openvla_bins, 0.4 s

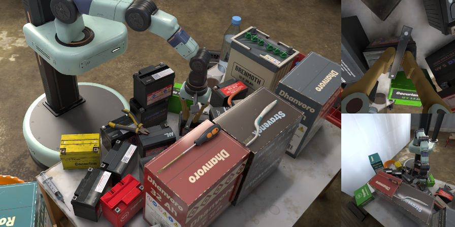R 67 9 1157, -7 70 71, -94 -28 18, 12. Camera 915, 7 -69 -72

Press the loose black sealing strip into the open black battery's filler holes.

127 105 106 127 136 136 23
